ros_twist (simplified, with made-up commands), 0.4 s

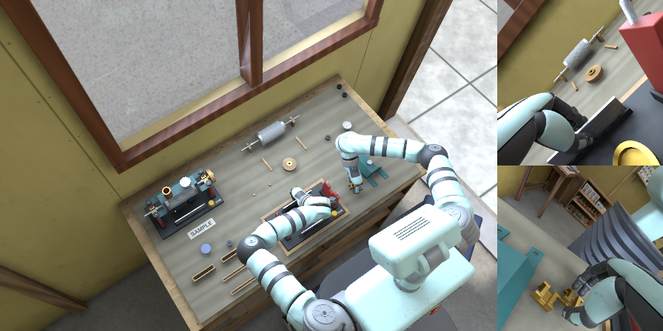R 404 -242 32, 0 0 -100, -96 28 0, 25, tips 13 21 104, 20 58 105, 5 58 105. L 469 -19 56, 7 1 -100, -100 -4 -7, 0, tips 13 -32 104, 20 -43 106, 6 -44 105. Base. Camera 45 435 1609, 37 -22 -90, -55 -83 -3

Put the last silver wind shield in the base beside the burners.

right_twist: {linear: {x: -0.001, y: -0.001, z: -0.012}, angular: {x: 0.00, y: 0.00, z: 0.00}}
right_gripper: {position: 0.026}
right_thumb: {thumb_x: 0.000, thumb_y: 0.000, thumb_z: 0.000}
right_index: {index_x: 0.000, index_y: 0.000, index_z: 0.000}
right_middle: {middle_x: 0.000, middle_y: 0.000, middle_z: 0.000}
left_twist: {linear: {x: 0.000, y: 0.002, z: -0.016}, angular: {x: -0.02, y: -0.01, z: 0.00}}
left_gripper: {position: 0.000}
left_thumb: {thumb_x: 0.000, thumb_y: 0.000, thumb_z: 0.000}
left_index: {index_x: 0.000, index_y: 0.000, index_z: 0.000}
left_middle: {middle_x: 0.000, middle_y: 0.000, middle_z: 0.000}
cmd_vel: {linear: {x: 0.000, y: 0.000}, angular: {z: 0.000}}
